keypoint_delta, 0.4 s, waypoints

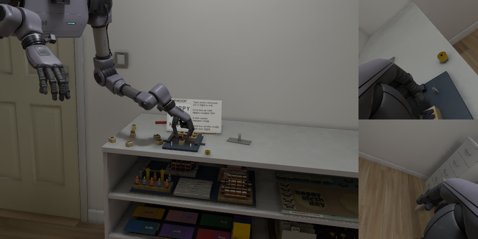R -361 213 1042, 0 100 0, 77 0 -64, 96, tips 15 -12 123, 26 105 124, 5 106 125, -16 106 122, -40 102 103. L 32 504 1587, 4 100 3, -100 4 4, 30, tips 15 -25 125, 22 -69 125, 5 -69 126, -11 -40 66, -27 -37 59. Base. Camera 558, 1 26 97, 100 -4 0

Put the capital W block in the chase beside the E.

R500500500 L494486493511504480513494544t500505500i500495500m500495500r500500500l500500500 B500500500
